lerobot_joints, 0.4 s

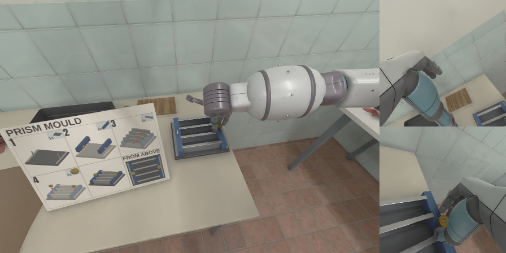R joints 109 53 -101 126 47 -100 122, 621 -232 74, 0 0 -100, 69 -73 0, 36, tips 21 30 153, 30 87 154, 5 85 154. L joints 130 16 -59 96 69 -115 69, 665 -72 588, 0 0 -100, -100 0 0, 119, tips 22 14 152, 30 -130 154, 6 -130 154. Torso joints 460. Base. Head -11 49. Camera 203 -15 575, 65 -13 -75, -20 -98 0
{"right_j1.pos": 109.2, "right_j2.pos": 52.8, "right_j3.pos": -100.9, "right_j4.pos": 126.4, "right_j5.pos": 46.5, "right_j6.pos": -99.8, "right_j7.pos": 121.7, "right_grip.pos": 30, "right_thumb_x.pos": 20.6, "right_thumb_y.pos": 30.1, "right_thumb_z.pos": 152.8, "right_index_x.pos": 29.6, "right_index_y.pos": 87.1, "right_index_z.pos": 154.5, "right_middle_x.pos": 5.4, "right_middle_y.pos": 85.1, "right_middle_z.pos": 154.5, "left_j1.pos": 130.2, "left_j2.pos": 16.1, "left_j3.pos": -58.6, "left_j4.pos": 95.7, "left_j5.pos": 69.2, "left_j6.pos": -115.2, "left_j7.pos": 68.9, "left_grip.pos": 100, "left_thumb_x.pos": 21.5, "left_thumb_y.pos": 13.6, "left_thumb_z.pos": 151.9, "left_index_x.pos": 29.9, "left_index_y.pos": -129.6, "left_index_z.pos": 153.6, "left_middle_x.pos": 5.8, "left_middle_y.pos": -130.1, "left_middle_z.pos": 154.5, "t1.pos": 459.9, "forward.pos": 0.0, "left.pos": 0.0, "turn_left.pos": 0.0, "pan.pos": -11.4, "tilt.pos": 48.8}

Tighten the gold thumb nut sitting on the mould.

{"right_j1.pos": 110.9, "right_j2.pos": 59.6, "right_j3.pos": -103.7, "right_j4.pos": 129.8, "right_j5.pos": 40.0, "right_j6.pos": -82.2, "right_j7.pos": 99.5, "right_grip.pos": 27, "right_thumb_x.pos": 21.7, "right_thumb_y.pos": 31.2, "right_thumb_z.pos": 153.8, "right_index_x.pos": 30.0, "right_index_y.pos": 83.1, "right_index_z.pos": 154.9, "right_middle_x.pos": 5.4, "right_middle_y.pos": 85.0, "right_middle_z.pos": 154.5, "left_j1.pos": 130.1, "left_j2.pos": 16.3, "left_j3.pos": -58.6, "left_j4.pos": 95.7, "left_j5.pos": 69.2, "left_j6.pos": -115.2, "left_j7.pos": 68.7, "left_grip.pos": 100, "left_thumb_x.pos": 21.5, "left_thumb_y.pos": 13.6, "left_thumb_z.pos": 151.9, "left_index_x.pos": 29.9, "left_index_y.pos": -129.6, "left_index_z.pos": 153.6, "left_middle_x.pos": 5.8, "left_middle_y.pos": -130.1, "left_middle_z.pos": 154.5, "t1.pos": 460.0, "forward.pos": -0.1, "left.pos": -0.2, "turn_left.pos": -0.1, "pan.pos": -11.4, "tilt.pos": 48.9}
